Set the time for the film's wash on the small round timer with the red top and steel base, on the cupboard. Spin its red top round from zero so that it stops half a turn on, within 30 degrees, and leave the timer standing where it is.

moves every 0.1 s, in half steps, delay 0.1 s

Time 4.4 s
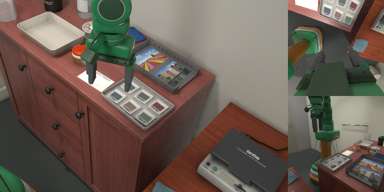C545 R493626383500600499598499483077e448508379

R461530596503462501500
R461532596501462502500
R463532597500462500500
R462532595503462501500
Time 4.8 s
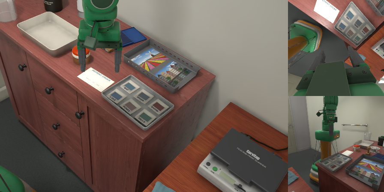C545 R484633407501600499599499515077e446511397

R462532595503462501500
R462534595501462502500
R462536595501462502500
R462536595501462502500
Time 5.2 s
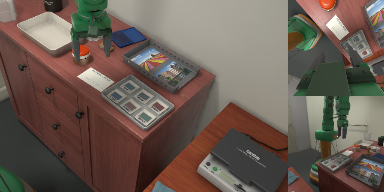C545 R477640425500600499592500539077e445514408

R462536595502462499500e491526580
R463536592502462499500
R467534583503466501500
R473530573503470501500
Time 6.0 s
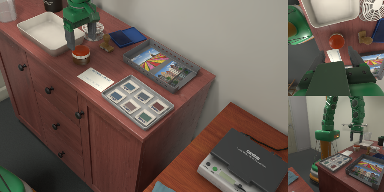C545 R465652457500600499566500575077e442525436

R500500500500500500500
R500500500
hold
R497506504
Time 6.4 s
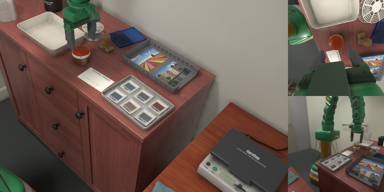C545 R465652457500600500566500575077e442525436

R495518507
R492530511
R492538511
R493540508
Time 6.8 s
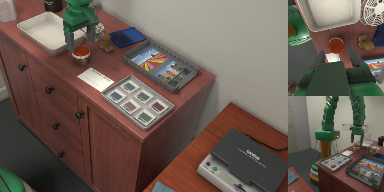C545 R464658459500600500566500575077e443530440

R496536505
R499526503
R500514500
R500506500
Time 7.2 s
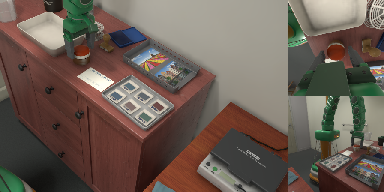C545 R463664460500600500566500575077e445534442

R500502500
R500500500500500500468
hold
hold
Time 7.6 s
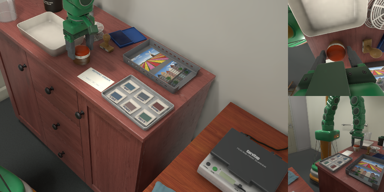C545 R463665460500600500566500575060e445535443

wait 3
R500508500
R500516500500502500500
R500518500500516500500
R500518500500534500500
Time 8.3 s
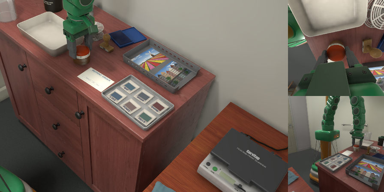C545 R463665460500600500566500575059e445535443

R500518500500560500500
R500518500500584500500
R499518498500598500500
R499518498498602501500
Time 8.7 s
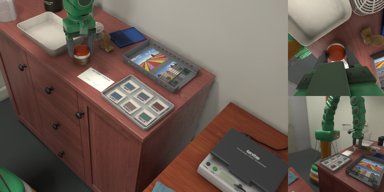C545 R463665460500600500591500541059e444535445

R499518498498602501500
R499518498498602501500e485518531
R499518498498602501500
R500518500498602501500
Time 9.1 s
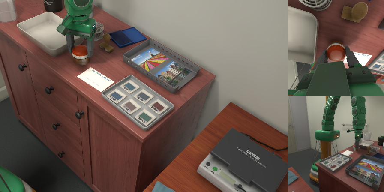C545 R463665460500600500591500458059e438535451

R500518500498602501500
R500516500498602501500
R502516499500602500500
R502516499499604498500
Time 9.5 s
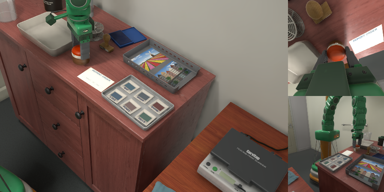C545 R463665460500600500545500411059e435536455

R502516499497604499500
R500516500497602499500
R500516500497596499500
R502516499497586499500e479528520
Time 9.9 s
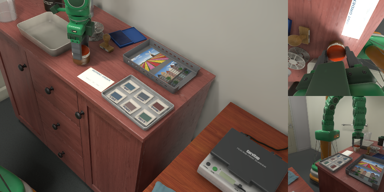C545 R463665460500600501470500405059e430539458

R502516499497564499500e483526518
R502516499498542501500e490522512
R500510500497522499500e494514510
R500504500e497506506
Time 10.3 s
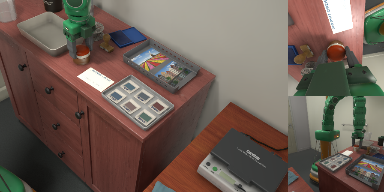C545 R463665460500600501429501429059e426541461

R501502497498502501500e499504503
hold
hold
R500502500
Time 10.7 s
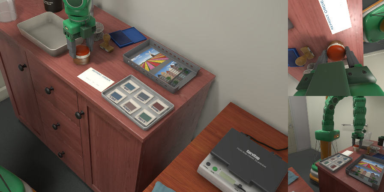C545 R463665460500600501427500432059e426541461

R500502500500500500518
hold
hold
hold
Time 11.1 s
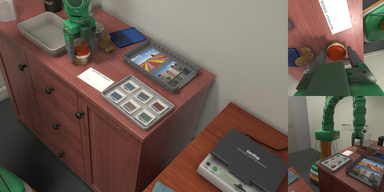C545 R463665460500600501427500432077e426541461

R500498500
R500488500
R500476500
R499458498
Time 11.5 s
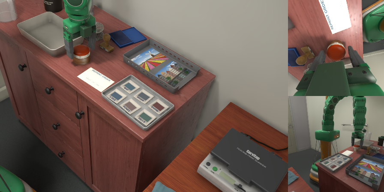C545 R463663460500600501427500432077e425539461

R497442495
R493436488
R490438481498500501517
R489452476
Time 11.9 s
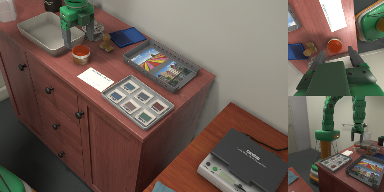C545 R462650458500600500427500432085e418530458

R490468481
R492486489
R498496496
hold
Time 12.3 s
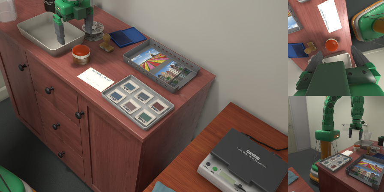C545 R460645455500600500427500432094e415527456

R500500500
hold
hold
hold
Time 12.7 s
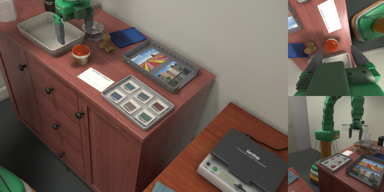C545 R460645455500600500427500432094e415527456

hold
hold
hold
hold
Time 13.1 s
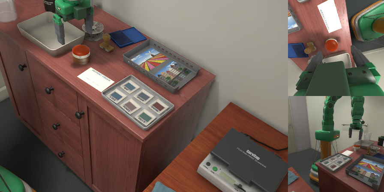C545 R460645455500600500427500432094e415527456

done
